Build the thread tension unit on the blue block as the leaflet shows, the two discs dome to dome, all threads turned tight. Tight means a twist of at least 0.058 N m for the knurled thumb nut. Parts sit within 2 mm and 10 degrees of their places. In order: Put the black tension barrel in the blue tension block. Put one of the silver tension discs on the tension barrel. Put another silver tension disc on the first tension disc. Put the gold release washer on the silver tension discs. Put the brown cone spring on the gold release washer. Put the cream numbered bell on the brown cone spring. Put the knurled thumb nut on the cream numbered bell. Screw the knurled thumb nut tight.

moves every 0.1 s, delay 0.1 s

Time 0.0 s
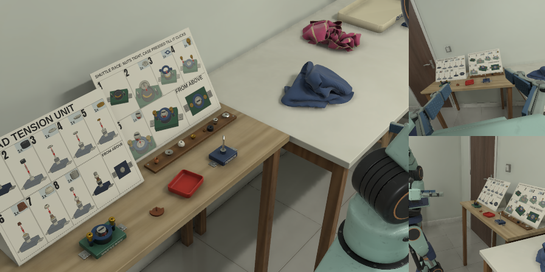C536 R596686495418507557556491582138e637596455

hold
B501498500
B504493500
B509486500
B514479500
B517473500
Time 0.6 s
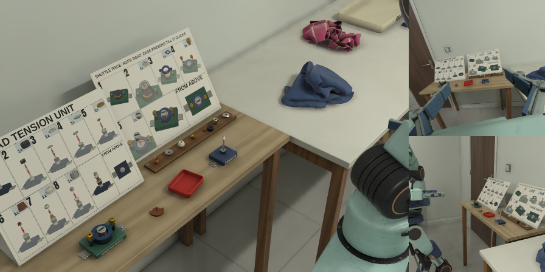C536 R597686500418507557556491582138e637596458

B519469500
B520467500
B521466500
B520467500
B518470500
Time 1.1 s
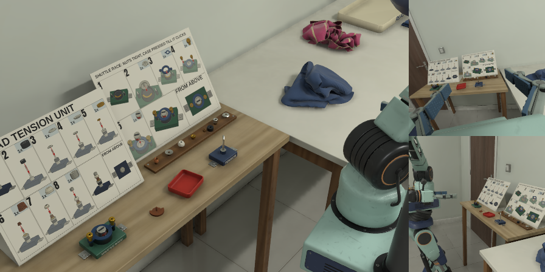C536 R597686520418507557556491582138e638596477

B515475500
B512481500
B508487500
B504494500
hold
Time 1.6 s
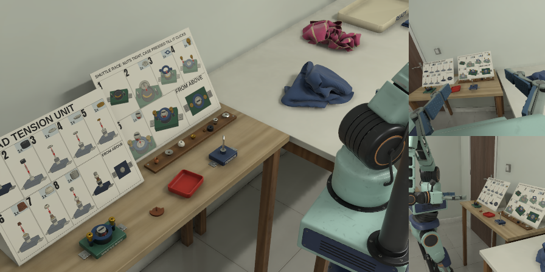C536 R598686534418507557556491582138e639596492

hold
hold
hold
R495503505499500499500
R488507511498500497500
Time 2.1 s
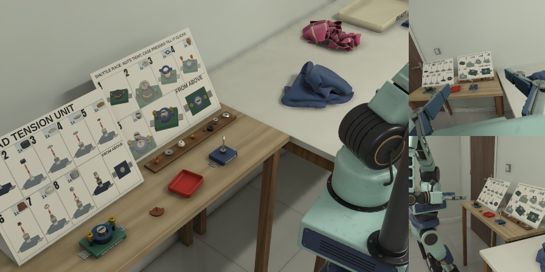C536 R598686533418507557556491582138e639596492

R478512521496500495500
R471517528495500493500
R464520531493500491500
R462522531492500489500
R461522530492500488500
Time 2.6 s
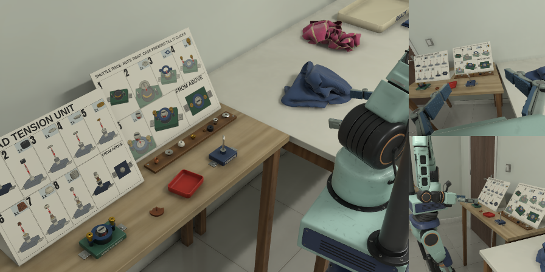C536 R583695547419521555555492583138e632594501

R460523529492500488500e470490516
R459523528491500488500e468490515
R459522526491500487500e465490515
R457523525490500486500e462490514
R456523523490501486500
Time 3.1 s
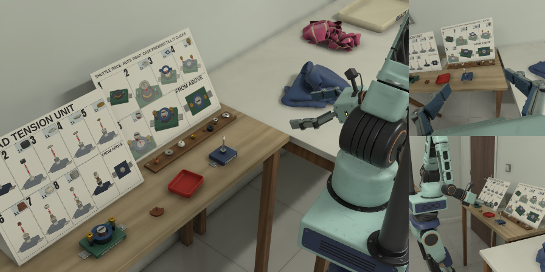C536 R561707562426547548552494585138e616589511

R456522521491501486500
R455521519491500486500
R453521517491500487500
R452520516491500487500
R451519513491500487500
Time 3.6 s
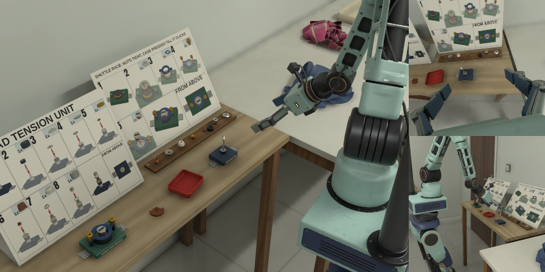C536 R537719573440571538551497586138e596588519

R450518511492500487500
R450518509492500488500
R450516508493500490500
R455514506495500492500
R462511503496500494500
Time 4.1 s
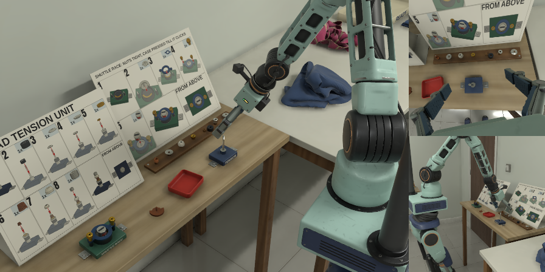C536 R510729579456586525550500587138e580595530

R473508501497500496500e483512511
R484505501499500497500e485507505
R491502501e491503502
R495500501500500500500e496501501
hold
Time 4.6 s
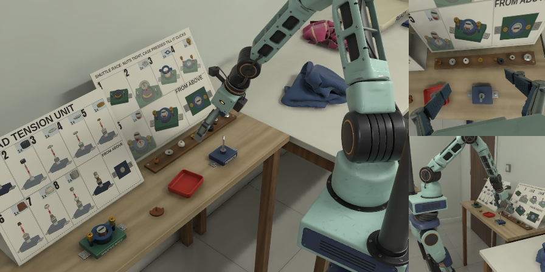C536 R499732579462590522550500587138e573601536

hold
hold
R501501507500496500478
R501501514500491499460
R502500519499486499460
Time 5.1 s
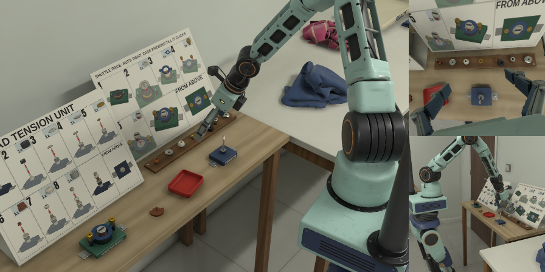C536 R499733581462590520546500589135e574603538

R501499520499483500460
R502499520500482501460
R501499519500482500460
R501500518500482500460
R501501518500482500460
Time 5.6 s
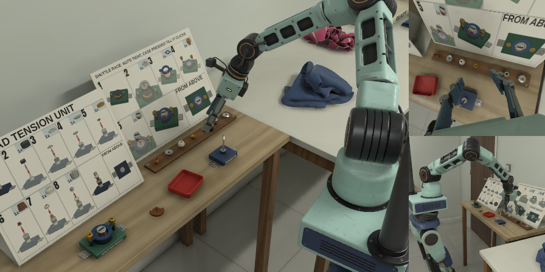C536 R500732592459591507516500599069e594623550

R502502517500482500472
R501503517500482500500
R501505518500482500500
R501508518500483500500
R501513514501485500500
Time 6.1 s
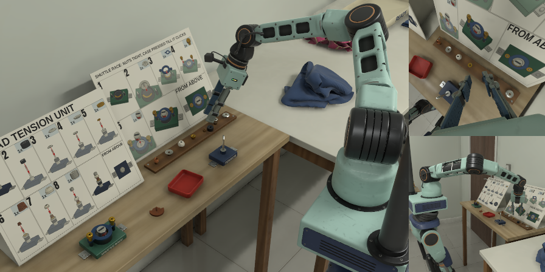C536 R501734602459591492482500598033e596642557

R501517511501488499500
R500515506501493499500
R500511502
R500506500
R500503500500500500500
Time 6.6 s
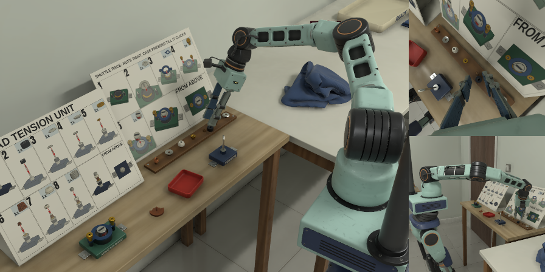C536 R501741606462591487468500595033e590652559

R500502500
hold
hold
hold
R500500501
hold
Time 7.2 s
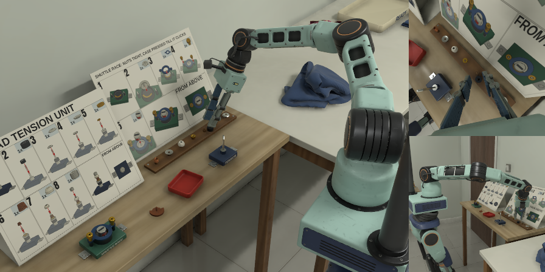C536 R501742606462591487468500595033e590653559

hold
hold
R500504500
R501508501
R502510501
R501510501
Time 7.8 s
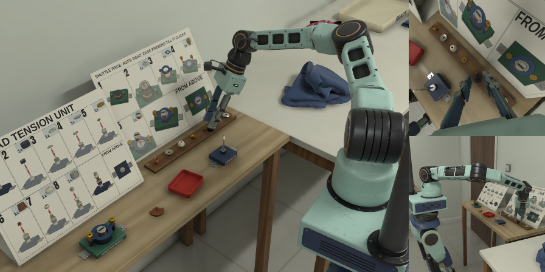C536 R502744606462591487468500595034e590654559

R501509500
R500508500
R500505500
R500502500
hold
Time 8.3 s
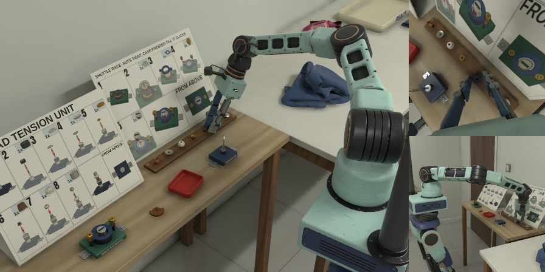C536 R502748606462591487468500595033e590656559

R501500500500500500467
hold
R500500500
hold
hold
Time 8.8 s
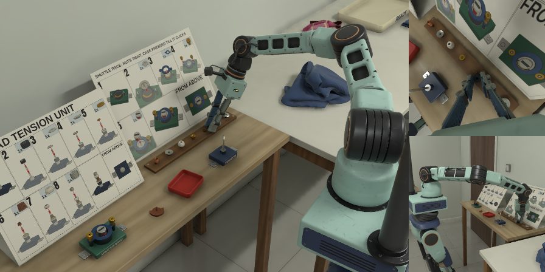C536 R502748606462591487468500595021e590657559

hold
hold
hold
R500492500
R500482499500502500500
R502472494500508500500
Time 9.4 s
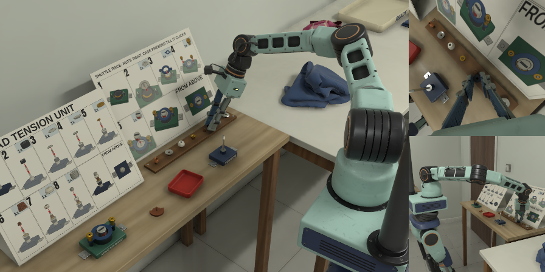C536 R502745606462591487468500595020e590656559

R503467487500514500500
R505469482500518500500
R506476479499519500500
R506482477499518500500
R506485476499518500500
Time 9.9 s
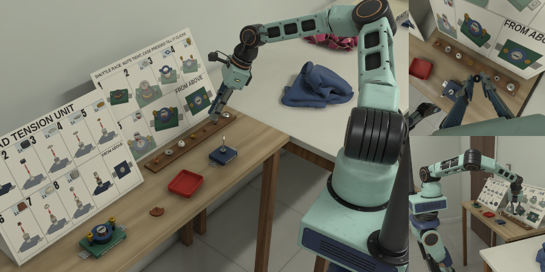C536 R504731598459591499497500600020e599637555

R506487475500518500500
R507489474500519500500e493452477
R508492471499519499500
R508494469499518499500
R508498470499515500500
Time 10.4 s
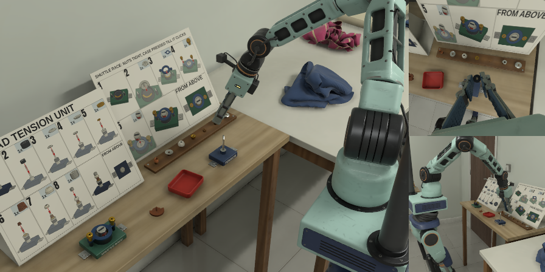C536 R508725583461591513531500595020e598612543

R507502472499512500500
R505505481499507499500
R502507490
R501506497
R501504500500500500500
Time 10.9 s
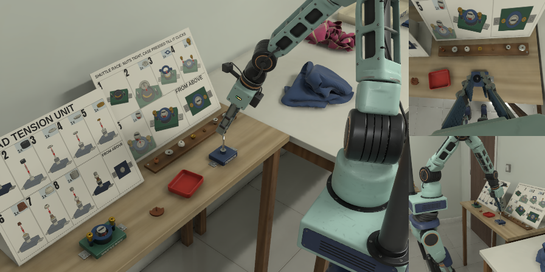C536 R510727572464592518545500589020e588598533

R500502500
hold
R500501500
hold
hold
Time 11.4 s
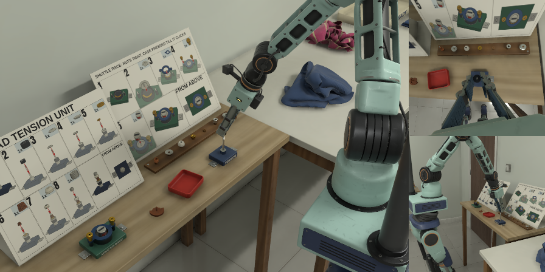C536 R510728572464591518545500589020e587598533

hold
R501501499
R501502499
R501503499
R500503500
R500503500
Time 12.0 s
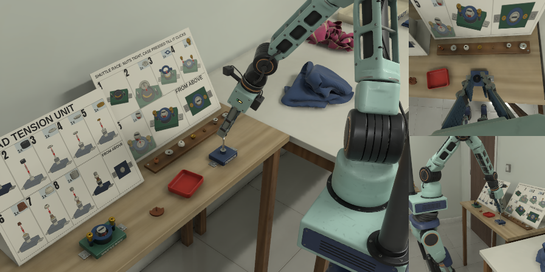C536 R511729572464592518545500589020e586598534

R500503500
hold
R499502500
hold
R500500500
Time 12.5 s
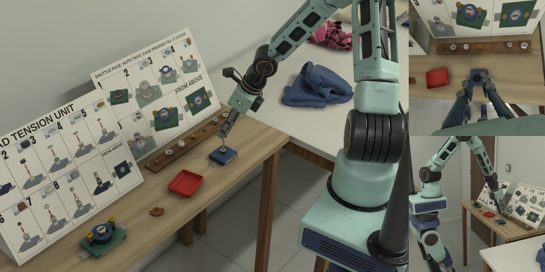C536 R511730572464592518545500589020e585598534

R500500500
R500505500
R500511500
R500518500
R500522500
R500522500
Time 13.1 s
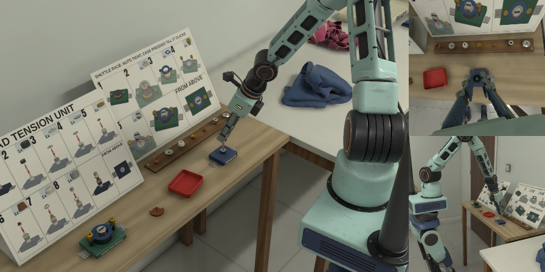C536 R511734572463591518545501589020e581600535

R500517501
R500510500501501499500
R500506500501500499510
R500503500501500500509
hold
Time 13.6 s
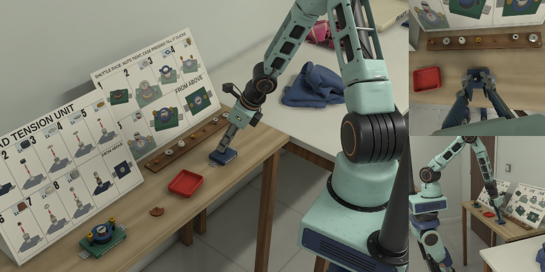C536 R510743572464591518545500589023e569601536

hold
hold
hold
R500492500
R500483500
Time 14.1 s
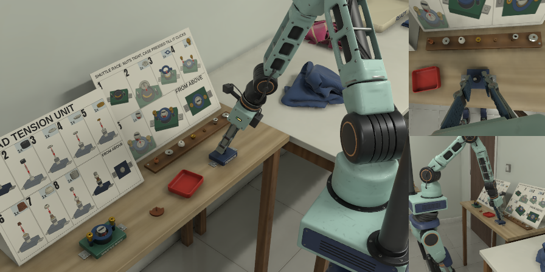C536 R511743572464591519545500589029e567601535

R500473500
R500467502499500500500e547496499
R501469513499502500500e543501501
R502478526499504501504e532508506
R502488540500506501500e521515512
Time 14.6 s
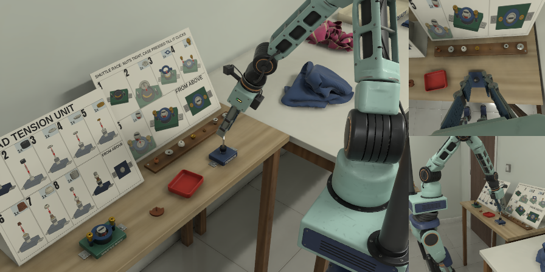C536 R511728576465591520548500588029e585598534

R503495549500508501505e512519515
R503501553500510501500e504521517
R504505553501511500500
R504510553501511500500
R503514551501511501500
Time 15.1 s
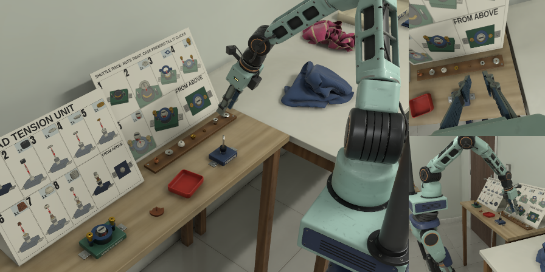C536 R513727602468591525562500579036e591609542

R504519547501510501500
R503522540502508500500
R502522528502506500500
R501520516
R501515507
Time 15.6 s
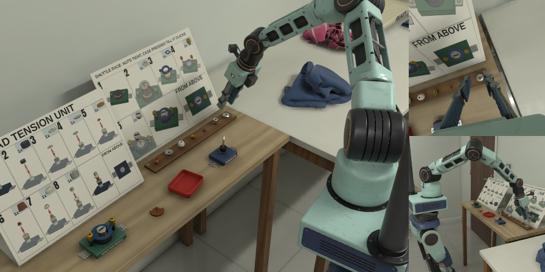C536 R515737623471591530572501569036e587624551

R499509502
R499504501
R500503500
R500502500500501500500
hold
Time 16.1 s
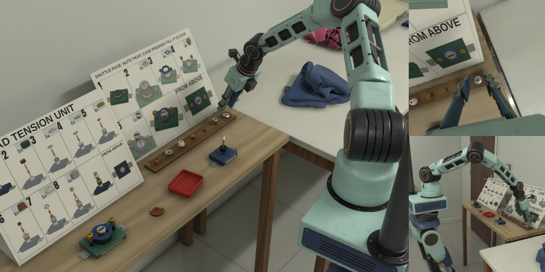C536 R515741624471591531573500569036e586627553

R500500500
hold
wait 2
R500506499
R501512498
R501514498
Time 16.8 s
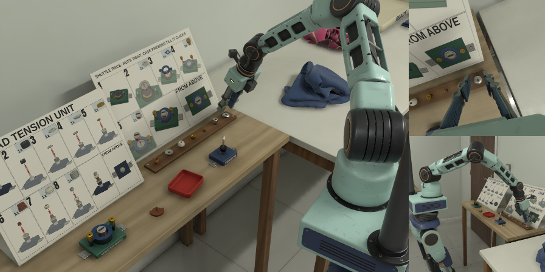C536 R515742624471591531573500568036e585627553

R500511499
R500507500
R500504500
hold
hold
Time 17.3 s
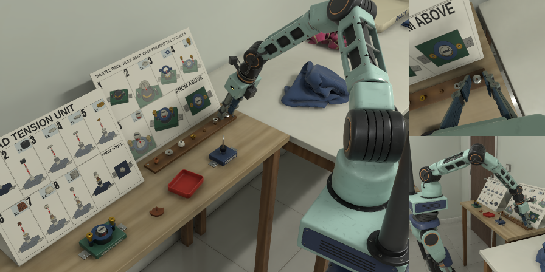C536 R515747624471591531573500568036e584630554

R500500500500500500465
hold
hold
hold
hold
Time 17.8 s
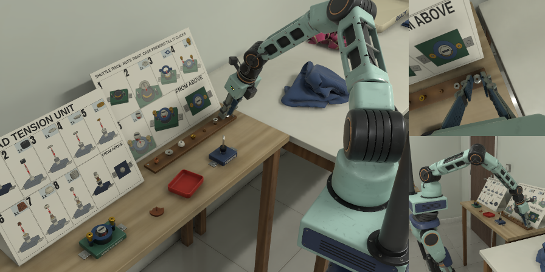C536 R515748623471591531573500568024e584630554

hold
hold
hold
R500491499
R499481497500499500500
R498471485500496500500
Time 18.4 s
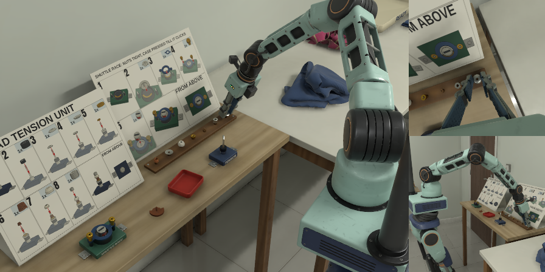C536 R515745623471591531573500568024e584629554

R498466471500493500500
R497467459500491500500
R495474451499489500500
R494482447499488500500
R494487445499488500500
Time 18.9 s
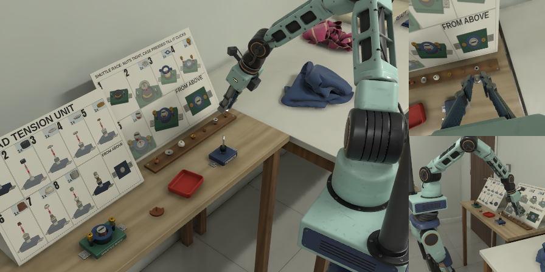C536 R513729604466590527562500579024e590613545

R494491444499488500500
R495495446499489500500
R496500455499492499500
R496504465499495500500
R497507478499497500500
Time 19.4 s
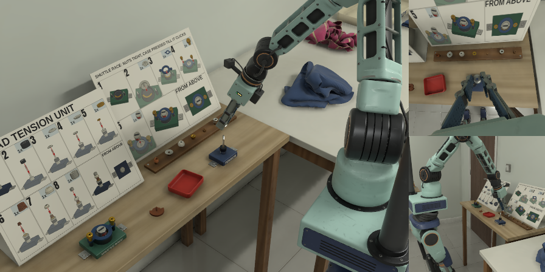C536 R510726577463591520547499588024e590600535

R499507488
R500506496
R500504499
R500503500
hold
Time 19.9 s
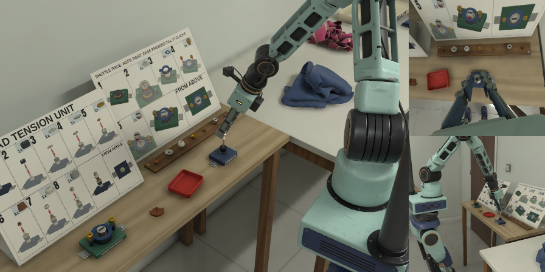C536 R510729572462591519545500589024e585598534

hold
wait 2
R501501499
R502502499
R502502499
R501502500
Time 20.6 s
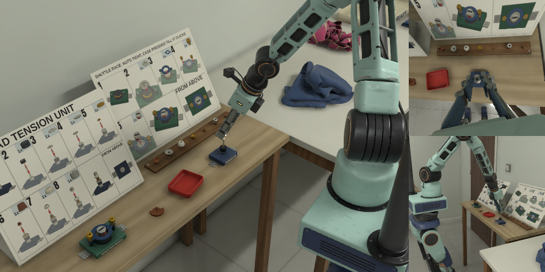C536 R511730572462591519545500589024e584598534

R500503500
R500503500
R500503500
R500503500
R500503500
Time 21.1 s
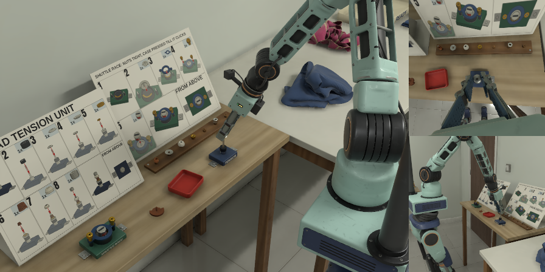C536 R511732572462591519545500589024e583598534

hold
hold
hold
R500507500
R500514500
R500520500
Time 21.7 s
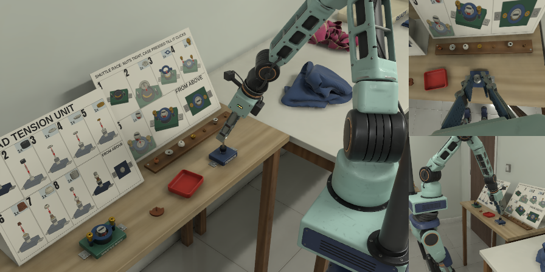C536 R511733572462591519545500589024e581598534

R500521500
R500515500
R500507500500500499510
R501503500500500499508
hold
